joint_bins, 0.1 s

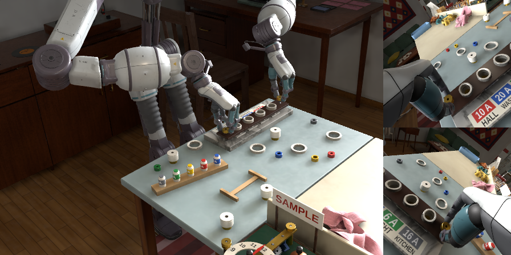R joints 44 56 -64 124 21 -65 60, 537 -173 852, 0 0 -100, 98 18 0, 10, tips 22 37 153, 23 78 155, 9 55 79. L joints 47 51 -66 124 20 -69 61, 539 132 858, 0 0 -100, -98 18 0, 9, tips 22 -37 153, 24 -76 155, 9 -56 78. Torso joints 550. Base. Camera 1504 -1176 1673, -65 57 -51, 68 73 -6

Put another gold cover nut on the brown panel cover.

128 128 128 128 128 128 128 0 128 128 128 128 128 128 128 128 128 129 128 126 127 127 129 129 0 128 128 128 128 128 128 128 128 128 128 128 128 128
